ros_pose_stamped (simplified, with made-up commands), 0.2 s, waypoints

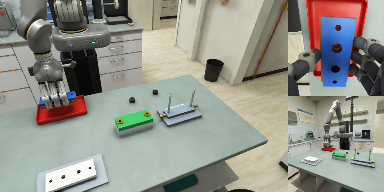R 430 -121 76, 3 0 -100, 100 1 3, 54, tips 0 -40 176, 30 38 178, 0 38 178, -30 38 178. Base. Camera 1121 -7 545, -74 30 -60, 36 93 2
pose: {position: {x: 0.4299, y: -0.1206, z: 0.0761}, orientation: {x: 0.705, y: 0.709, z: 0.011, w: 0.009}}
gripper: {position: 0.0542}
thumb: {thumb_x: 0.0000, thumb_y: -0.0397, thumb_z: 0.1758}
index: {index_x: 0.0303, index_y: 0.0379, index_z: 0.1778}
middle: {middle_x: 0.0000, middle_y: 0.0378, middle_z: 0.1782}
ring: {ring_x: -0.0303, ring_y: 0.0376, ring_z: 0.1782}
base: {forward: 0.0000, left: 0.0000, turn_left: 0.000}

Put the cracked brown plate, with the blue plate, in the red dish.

pose: {position: {x: 0.4298, y: -0.1196, z: 0.0580}, orientation: {x: 0.705, y: 0.709, z: 0.011, w: 0.009}}
gripper: {position: 0.0390}
thumb: {thumb_x: 0.0000, thumb_y: -0.0274, thumb_z: 0.1735}
index: {index_x: 0.0303, index_y: 0.0319, index_z: 0.1768}
middle: {middle_x: 0.0000, middle_y: 0.0318, middle_z: 0.1771}
ring: {ring_x: -0.0303, ring_y: 0.0306, ring_z: 0.1771}
base: {forward: -0.0001, left: 0.0000, turn_left: 0.000}
